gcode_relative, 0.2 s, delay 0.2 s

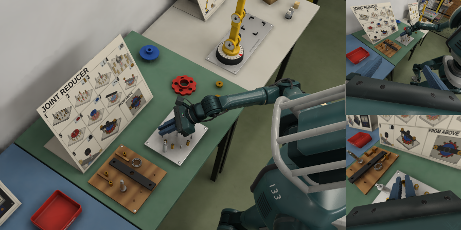R 484 -259 59, 75 30 -59, 37 -93 0, 10. L 368 266 321, 13 -85 -51, -99 -13 -3, 110. Base. Camera 303 569 1363, 10 -57 -82, -97 -24 4

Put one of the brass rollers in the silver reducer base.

T1 G91 G1 X-0.6 Y0.8 Z-4.6 A0.0 B0.0 C0.0 S0.0
